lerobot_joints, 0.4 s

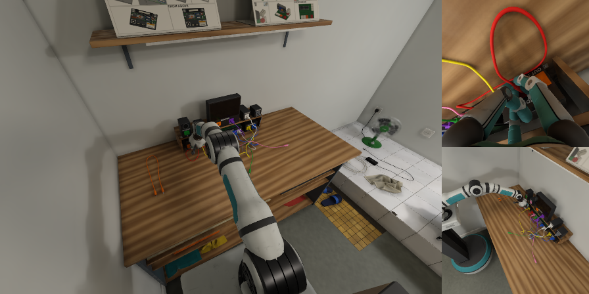R joints 4 69 52 5 34 -9, 874 -45 37, 42 2 -91, 91 3 42, 24, tips 0 28 100, 8 -3 147, 10 12 147, -12 12 147, -9 -3 147. Torso joints 683. Base. Camera 18 152 835, 67 -30 -68, -41 -91 0
{"j1.pos": 4.0, "j2.pos": 68.8, "j3.pos": 52.2, "j4.pos": 4.8, "j5.pos": 34.4, "j6.pos": -9.2, "grip.pos": 15, "thumb_x.pos": 0.0, "thumb_y.pos": 27.7, "thumb_z.pos": 99.7, "index_x.pos": 8.0, "index_y.pos": -3.1, "index_z.pos": 147.4, "middle_x.pos": 10.5, "middle_y.pos": 12.2, "middle_z.pos": 146.9, "ring_x.pos": -11.8, "ring_y.pos": 12.1, "ring_z.pos": 147.1, "little_x.pos": -8.8, "little_y.pos": -3.2, "little_z.pos": 147.5, "t1.pos": 683.0, "forward.pos": 0.0, "left.pos": 0.0, "turn_left.pos": 0.0}

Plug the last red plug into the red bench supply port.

{"j1.pos": 4.0, "j2.pos": 67.0, "j3.pos": 55.6, "j4.pos": 5.2, "j5.pos": 32.2, "j6.pos": -9.7, "grip.pos": 7, "thumb_x.pos": 0.0, "thumb_y.pos": 27.6, "thumb_z.pos": 99.7, "index_x.pos": -1.4, "index_y.pos": 5.9, "index_z.pos": 140.6, "middle_x.pos": 0.8, "middle_y.pos": 8.2, "middle_z.pos": 142.1, "ring_x.pos": -1.6, "ring_y.pos": 10.1, "ring_z.pos": 143.8, "little_x.pos": 0.9, "little_y.pos": 7.3, "little_z.pos": 139.9, "t1.pos": 683.0, "forward.pos": 0.0, "left.pos": 0.0, "turn_left.pos": 0.0}
